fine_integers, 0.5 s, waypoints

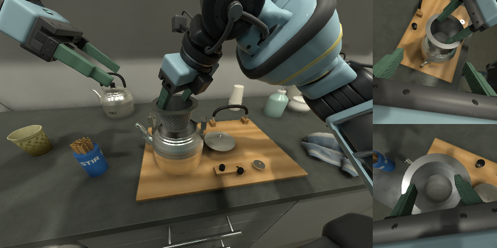R 474 -71 217, 48 28 -83, 52 -85 1, 70. L 491 61 291, 5 -71 -70, -100 -7 0, 110. Base. Head -15 34. Camera 179 -23 347, 80 -21 -56, -26 -97 0
47418,-7077,21686,-27671,-7815,-8468,6970,49129,6141,29115,18225,-17019,7578,11000,0,0,0,-2624,5962

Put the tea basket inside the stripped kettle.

47066,-7334,19902,-27668,-7813,-8463,7221,49146,6115,29092,18228,-17018,7572,11000,2,-7,-1,-2620,5940
